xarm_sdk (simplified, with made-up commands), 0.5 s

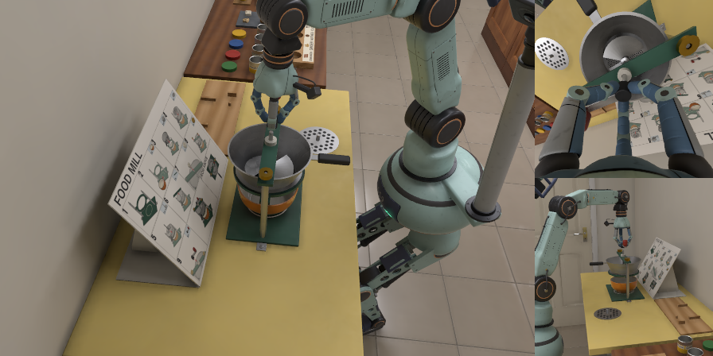R 448 69 279, 1 -4 -100, 98 18 0, 17, tips 0 -16 146, 13 8 146, -16 9 146. Base. Camera 682 814 882, -21 -67 -71, -97 26 4
arm.set_servo_cartesian([448.4, 69.0, 279.1, 180.0, 2.4, 100.1])
arm.set_gripper_position(100)
arm.move_thumb(0.0, -16.1, 145.5)
arm.move_index(12.7, 7.7, 145.7)
arm.move_middle(-15.9, 8.6, 146.3)
base.move(0.0, 0.0, 0.0)

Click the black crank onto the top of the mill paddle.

arm.set_servo_cartesian([450.2, 69.0, 266.6, 181.2, 3.0, 100.1])
arm.set_gripper_position(81)
arm.move_thumb(-1.0, 7.3, 131.9)
arm.move_index(-16.3, -8.4, 123.5)
arm.move_middle(16.3, -9.4, 121.2)
base.move(-0.1, 0.0, 0.0)
